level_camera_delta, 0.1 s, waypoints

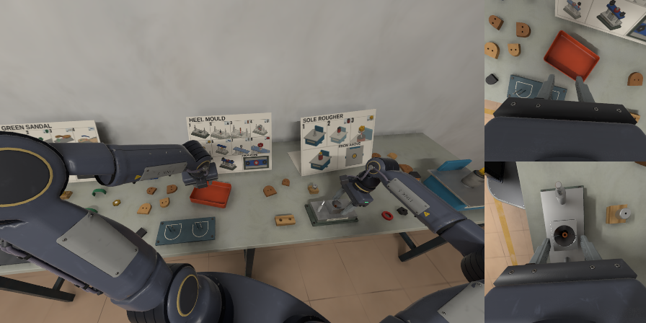R 404 638 384, -24 97 -3, -10 0 99, 60. L -151 534 415, -10 94 33, 96 1 28, 42. Base. Camera 711, 0 71 71, 100 0 0

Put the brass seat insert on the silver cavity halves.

R521448462501500499500 L440529558500500500521 B500499500
